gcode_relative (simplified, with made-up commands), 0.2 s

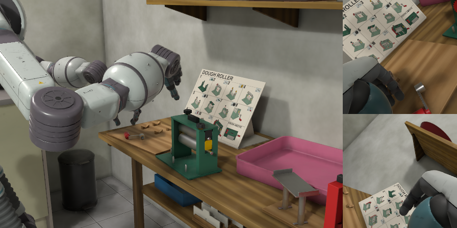R 630 -197 1098, 41 35 -84, 37 78 50, 33, tips 21 21 153, 21 95 154, 9 54 93. L 531 155 886, 0 0 -100, -99 13 0, 46, tips 21 -25 153, 30 -92 155, 6 -92 154. Camera 60 -1564 1433, 36 89 -28, 93 -38 -1

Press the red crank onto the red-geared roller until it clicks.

T1 G91 G1 X0.0 Y0.0 Z0.0 A0.0 B0.0 C0.0 S33.6
T2 G91 G1 X2.1 Y-9.4 Z-25.1 A0.0 B0.0 C0.0 S38.5
T2 M100 (thumb) 0.1 -1.4 0.0
T2 M100 (index) 0.0 2.4 0.0
T2 M100 (middle) 0.0 2.4 0.0
